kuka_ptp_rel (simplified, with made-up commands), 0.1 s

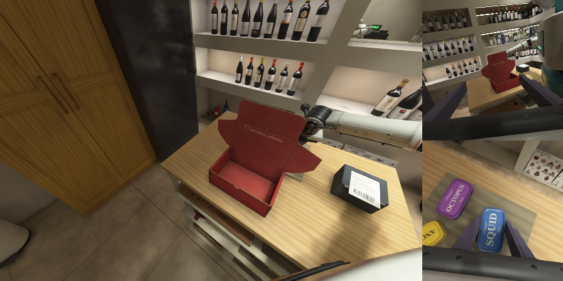R joints 84 72 -100 92 -118 59 63, 545 -507 28, 40 -24 -88, -52 -85 0, 57. L joints -30 40 64 123 -37 87 -56, 276 300 306, 38 -92 -7, -93 -38 -5, 128. Torso joints 388. Base. Head -14 42. Camera 151 -20 504, 72 -18 -67, -24 -97 0

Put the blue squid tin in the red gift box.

R: PTP_REL {A1 1.48, A2 0.45, A3 1.07, A4 1.18, A5 0.87, A6 2.19, A7 -1.04}
R: GRIP(44.0)
L: PTP_REL {A1 -0.02, A2 -0.06, A3 0.07, A4 -0.06, A5 0.05, A6 0.11, A7 -0.04}
